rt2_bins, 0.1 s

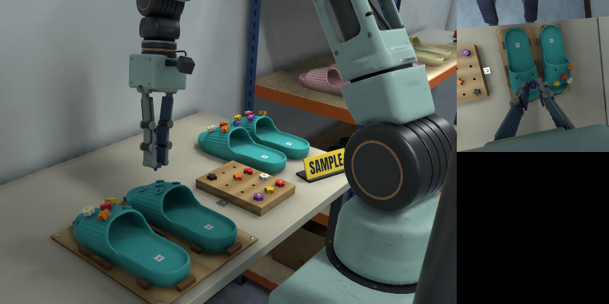R 478 -3 130, -18 23 -96, -9 97 24, 20. Base. Camera -152 570 535, 57 -71 -42, -77 -64 5

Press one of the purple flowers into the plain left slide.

0 127 143 128 131 131 125 255 128 128 128
